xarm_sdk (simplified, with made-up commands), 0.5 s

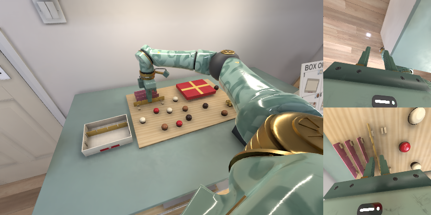R 590 -389 844, 2 1 -100, -90 45 -1, 16. L 551 201 899, 0 -1 -100, -45 -89 1, 38. Base. Head -46 42. Camera 189 -61 1237, 51 -54 -67, -72 -69 0
right.set_servo_cartesian([590.4, -388.9, 843.7, -179.3, 0.7, -116.4])
right.set_gripper_position(122)
left.set_servo_cartesian([550.6, 201.1, 898.9, 179.7, -0.1, -26.5])
left.set_gripper_position(295)
base.move(0.0, 0.0, 0.0)
head.move(-46.4, 41.7)

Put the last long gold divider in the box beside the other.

right.set_servo_cartesian([590.7, -389.8, 833.5, -179.3, 0.8, -116.4])
left.set_servo_cartesian([550.7, 201.3, 898.8, 179.7, -0.1, -26.5])
base.move(0.1, 0.2, 0.0)
head.move(-46.3, 41.6)
